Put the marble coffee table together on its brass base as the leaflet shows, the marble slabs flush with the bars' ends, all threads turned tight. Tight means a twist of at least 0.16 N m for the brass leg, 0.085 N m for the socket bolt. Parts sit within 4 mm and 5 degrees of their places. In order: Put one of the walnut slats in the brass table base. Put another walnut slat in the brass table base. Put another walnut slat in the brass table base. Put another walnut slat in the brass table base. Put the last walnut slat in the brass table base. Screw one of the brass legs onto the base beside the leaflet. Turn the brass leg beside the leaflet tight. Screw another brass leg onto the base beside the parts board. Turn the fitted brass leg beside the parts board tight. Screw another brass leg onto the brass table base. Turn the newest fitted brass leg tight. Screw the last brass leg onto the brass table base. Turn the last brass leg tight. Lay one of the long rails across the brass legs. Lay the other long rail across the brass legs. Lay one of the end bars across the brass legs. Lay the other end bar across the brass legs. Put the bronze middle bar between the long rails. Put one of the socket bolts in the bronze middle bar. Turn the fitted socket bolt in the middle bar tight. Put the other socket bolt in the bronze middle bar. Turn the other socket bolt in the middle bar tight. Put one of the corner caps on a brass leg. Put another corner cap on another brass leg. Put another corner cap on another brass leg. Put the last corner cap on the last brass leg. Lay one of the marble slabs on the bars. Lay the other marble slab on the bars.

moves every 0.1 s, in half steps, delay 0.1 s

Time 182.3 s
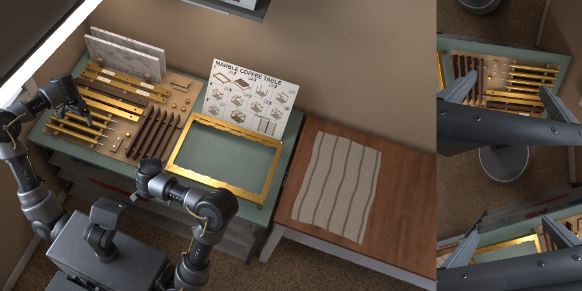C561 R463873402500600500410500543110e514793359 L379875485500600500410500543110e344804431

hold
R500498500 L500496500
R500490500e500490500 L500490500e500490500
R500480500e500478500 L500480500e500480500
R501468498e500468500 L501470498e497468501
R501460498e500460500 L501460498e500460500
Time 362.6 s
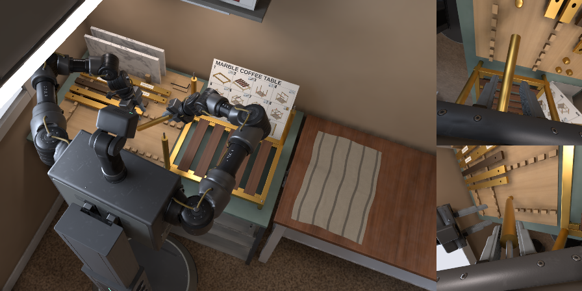C561 R467895500440578520574563478025e548813444 L435907511532594488535500594038e355824510

R592484434511456485500e548442460 L381526518511500526500e453486481
R592484432511454485500e542438459 L379526519511500526500e460486481
R592482432511454485500 L379524519509500526500
R592482434511454485500e541456456 L379524519509500526500
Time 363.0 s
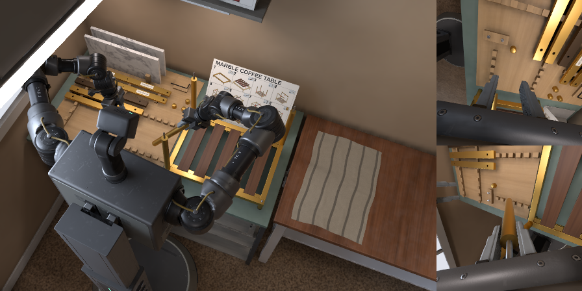C561 R485893487445583509583555506025e558802437 L411912516516599494535500594038e345821506

R593482435511454485500e544462451 L378524521509500526500
R593482435511456485500e543470450 L383524520511500526500
R596482433511454485500e541472448 L381524520511500526500
R594482433511454485500e542482446 L392520517509500524500
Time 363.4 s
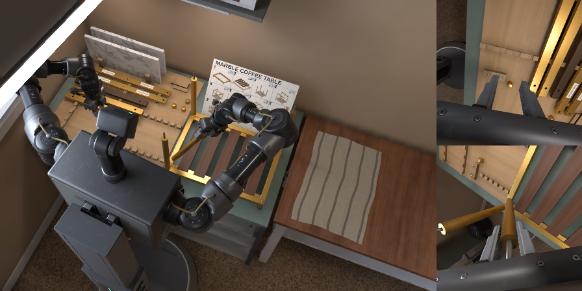C561 R504889474454589499582544536025e566794428 L386917520498600500535500594038e336821502

R593482435511454485500e541478443 L407518515507500519500
R593482437511454485500e539482443 L440512513507500513500
R595482437511454485500e540488439 L474506504
R597482436512454483500e539490435 L494500500501500503500
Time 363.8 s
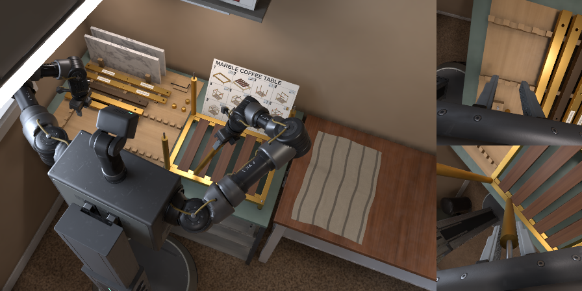C561 R525886459467594493568529567025e576789413 L367921523485599506535500594038e330822498

R597482436511454485500e538492432
R595482435511456485500e535492429
R595482437509456484500e533492427
R594482439510454482500e534504423
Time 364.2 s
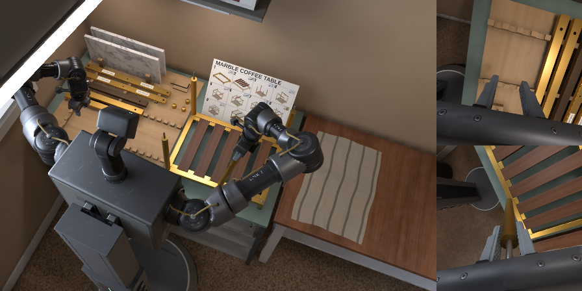C561 R542883448478597492549518585025e582788402 L367920523484599506535500594038e330822498

R594482439510454482500e532504418
R597482438512454483500e528498410
R597484438511454485500e522496408
R579500449508462488500
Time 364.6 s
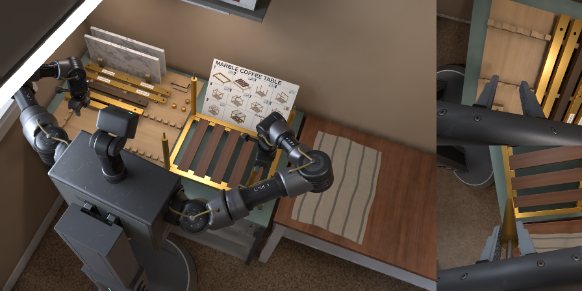C561 R561880436493600496521506598025e588788386 L367921523484599506535500594038e330822498

R548526467505478491500
R521532486502490494500
R507520498
hold
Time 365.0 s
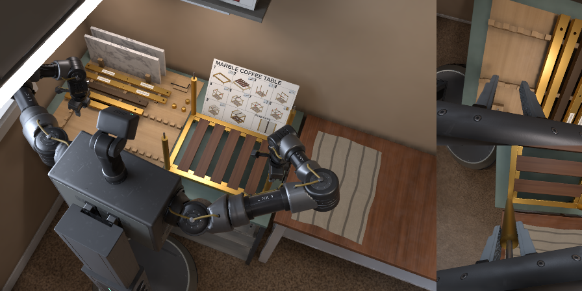C561 R572883428500600500503500600025e591791375 L367920523484599506535500594038e330822498

hold
hold
hold
hold
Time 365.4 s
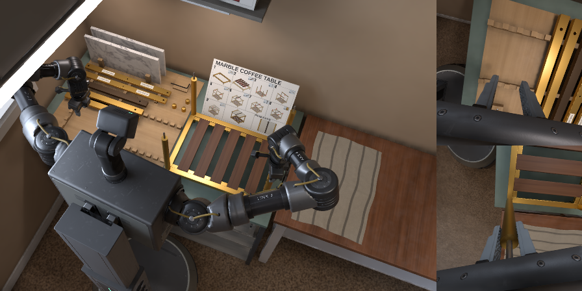C561 R572884428500600499503501600025e591792376 L367920523484599506535500594038e330822498

hold
hold
R497498501
hold
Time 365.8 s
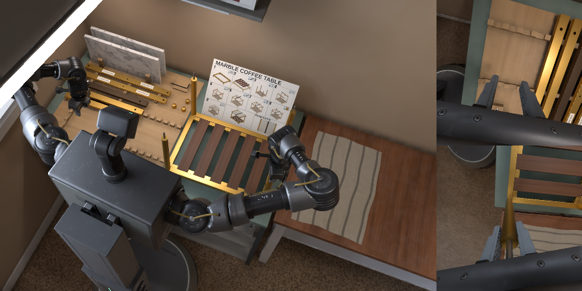C561 R572884428500600499503501600025e591792376 L367921523484599506535500594038e330822498

hold
hold
R501508498
R501516498
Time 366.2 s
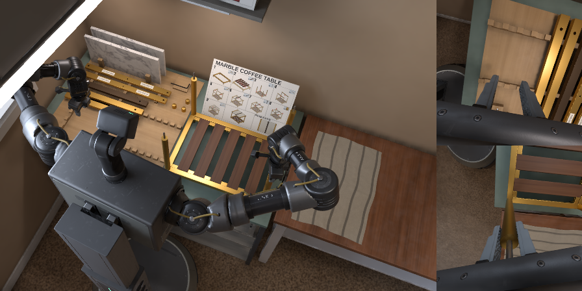C561 R572884428500600499503501600025e591792376 L367920523484599506535500594038e330822498

R501518498
R500512500
R498514499
R498518499502506501500
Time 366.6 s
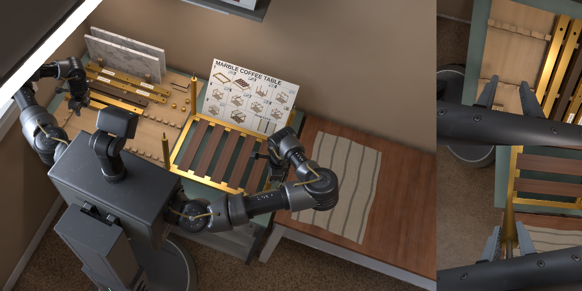C561 R572886428500600499503501600025e591793376 L367920523484599506535500594038e330822498

R501520498501546503500
R503520499501590503500e503512497
R504520499501614503500e503512497
R504518499502620501500e503512499
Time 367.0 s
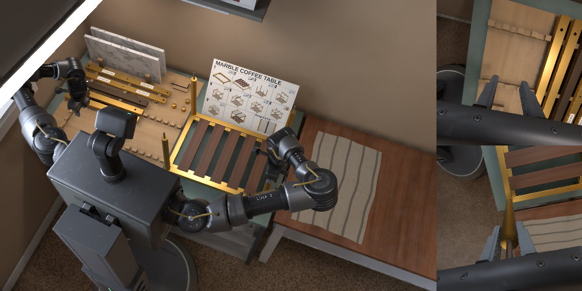C561 R572887428500600500541500591026e592794376 L366921523484599506535500594038e330822498

R502504501500618500500e503508499
R501502498500618500500
R501502498500620500500
R501502498500618500500e500502500
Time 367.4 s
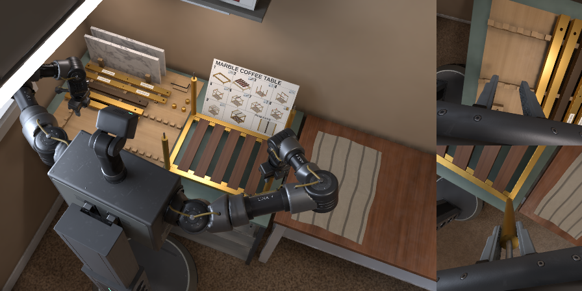C561 R572888428500600500598500521025e592797376 L367921523484599506535500594038e330822498

R501502498500618500500
R501502498500620500500
R501502498500618500500e503508497
R500502500500620500500
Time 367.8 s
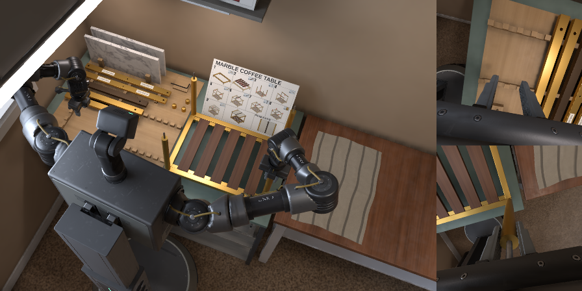C561 R572888428500600500581500442025e593797376 L367920523484599506535500594038e330822498

R501502498500620500500e500502500
R501502498500620500500
R498502499500620500500
R498502499500618500500e503504499
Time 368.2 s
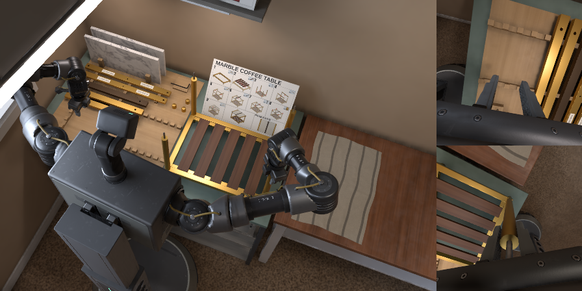C561 R572888428500600500512500401025e593798375 L367921523484599506535500594038e330822498

R500502500500618500500
R500502500500618500500
R500502500501620498500e499502502
R500502500501618498500
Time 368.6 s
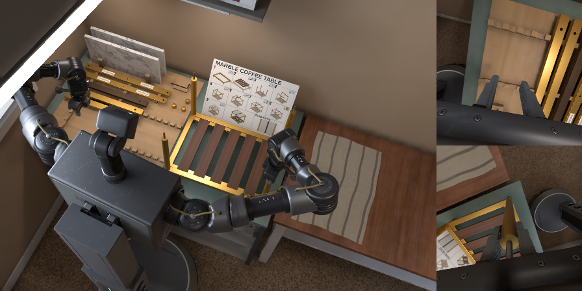C561 R572888428500600500443500418025e593799375 L367920523484599506535500594038e330822498

R500502500501620498500
R500502500501620498500e502504501
R500502500500618500500
R500502500500616500500
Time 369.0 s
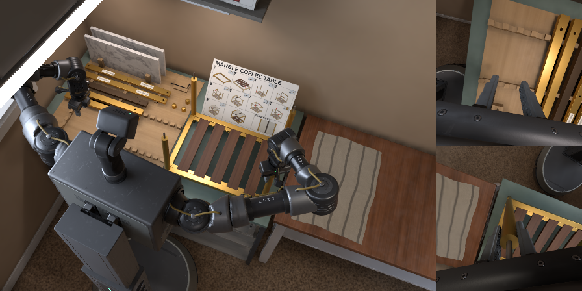C561 R572888428500600500400500497025e593800375 L367920523484599506535500594038e330822498

R500502500500620500500e500504500
R500502500500610500500
R500502500500572500500 L500500500
R500502500500530500500
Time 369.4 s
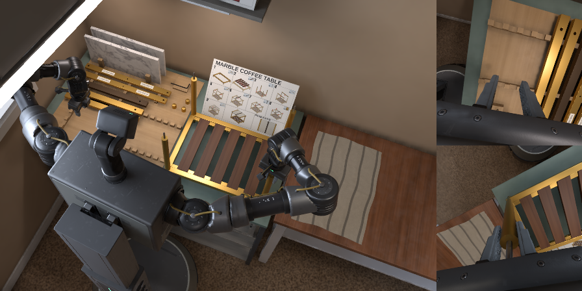C561 R572888428500600500421500561025e593800375 L367921523484599506535500594038e330822498

hold
hold
R500504500500496500511
R500504500500484500500
R502504501500448500500
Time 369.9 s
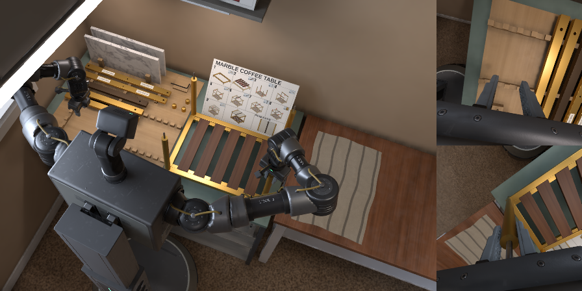C561 R572888428500600500424500565025e593801375 L367921523484599506535500594038e330822498

R502502501500410500500e499496502
R500498500500388500500
R498498499501384498500e497490503
R498500499501386498500
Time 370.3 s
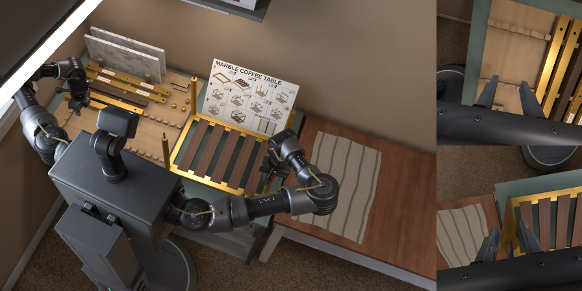C561 R572889428500600500400500507036e593800375 L367921523484599506535500594038e330822498

R500498500500386500500
R500500500500384500500e497494501
R502502501500384500500
R502500501500384500500
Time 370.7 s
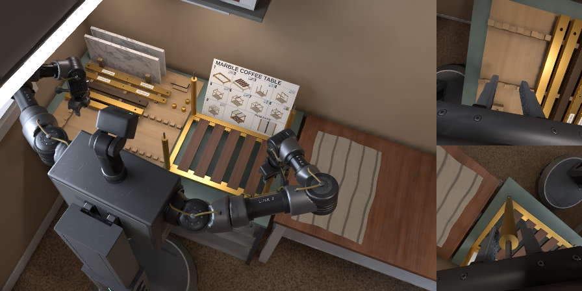C561 R572889428500600500419501441036e593799375 L367921523484599506535500594038e330822498

R501498498500386500500
R498500499500386500500e500494500
R498500499500384500500
R500500500501382498500
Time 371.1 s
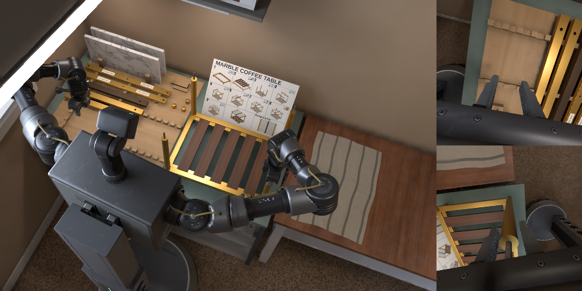C561 R572889428500600501486500401036e593799375 L367920523484599506535500594038e330822498

R501500498501384498500e497494501
R500500500500384500500
R500498500500384500500
R500500500500384500500
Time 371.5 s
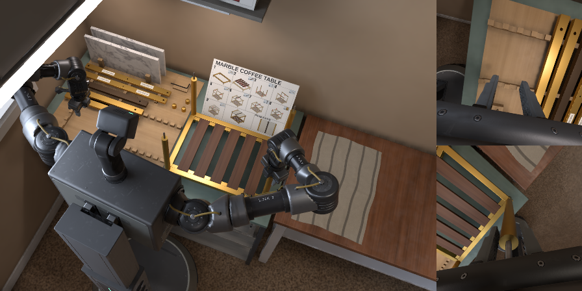C561 R572889428500600501563500422036e593797376 L367921523484599506535500594038e330822498

R500500500500384500500e497492503
R500500500500386500500
R500498500500384500500
R500500500500384500500e500496500
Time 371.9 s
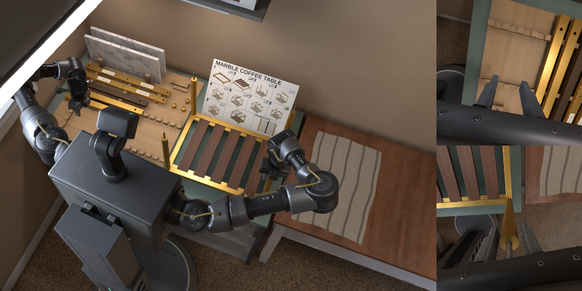C561 R572889428500600500600500502036e592797376 L367921523484599506535500594038e330822498

R500500500500386500500
R500500500500386500500
R500500500500384500500e496490505
R500500500500386500500
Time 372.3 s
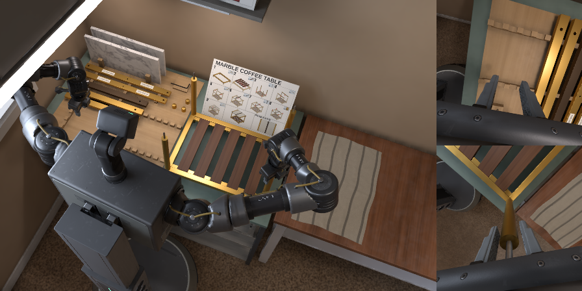C561 R572889428500600500575500566036e592796376 L367921523484599506535500594038e330822498

R500498500500384500500
R499500497500384500500
R501500498500390500481e497494503
R501500498500426500500
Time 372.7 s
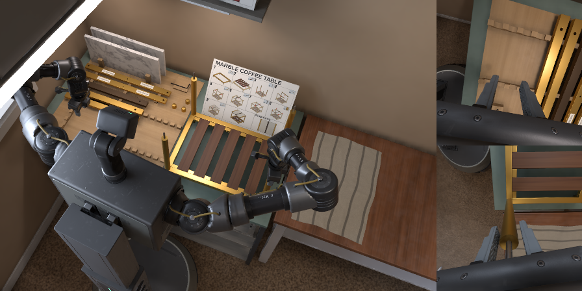C561 R572889428500600500494500600036e592794376 L367921523484599506535500594038e330822498

R500500500500472500500
R500500500500536500500
R500500500500586500500
R500500500500614500500e503506499
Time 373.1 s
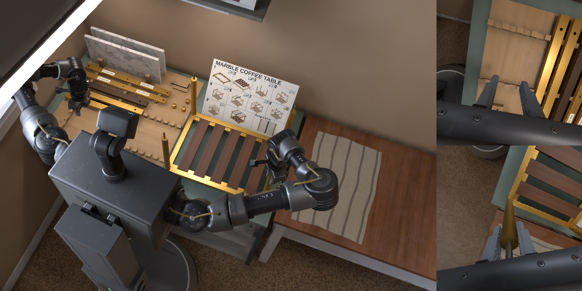C561 R572889428500600500488500599025e592795376 L367921523484599506535500594038e330822498

R500500500500618500500
R500500500500616500500e500500500
R500500500500618500500
R500500500500616500500
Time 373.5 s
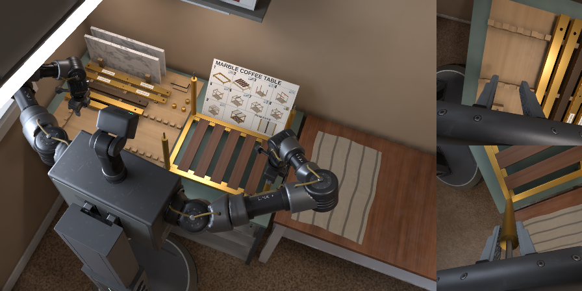C561 R572889428500600500557500582025e592795376 L367921523484599506535500594038e330822498

R500500500500618500500
R500500500500616500500e500502500
R500500500500616500500
R500500500500618500500
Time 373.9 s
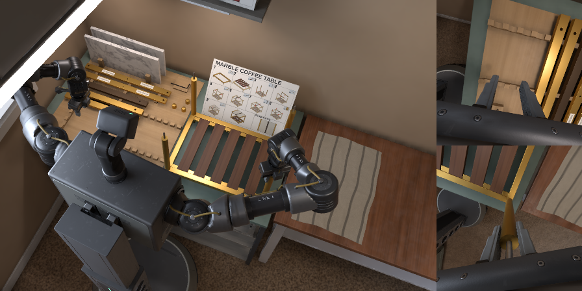C561 R572889428500600500599500515025e592796376 L367921523484599506535500594038e330822498

R500500500500618500500
R500500500502616501500e501502498
R500500500500616500500
R500500500500618500500
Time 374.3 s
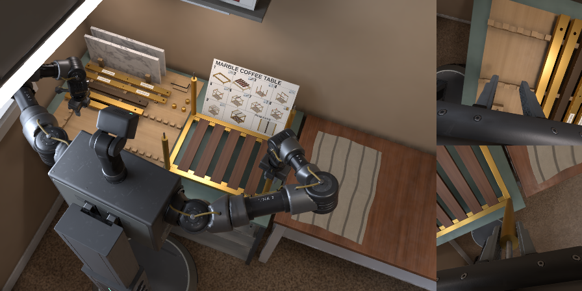C561 R572889428500600500572500431025e593797376 L367920523484599506535500594038e330822498

R500500500500618500500
R500500500500616500500e500502500
R500500500501616498500
R500500500501616498500
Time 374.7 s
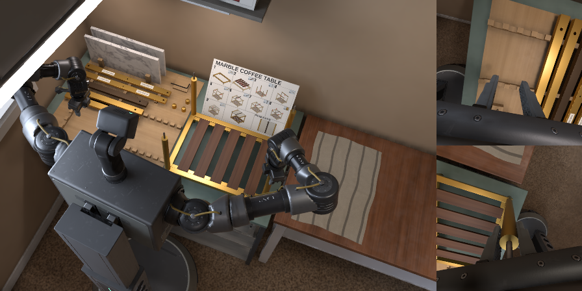C561 R572889428500600500508500400025e593799376 L367921523484599506535500594038e330822498

R501500498500618500500e501502498
R500500500500618500500
R500500500501616498500
R501500498501616498500
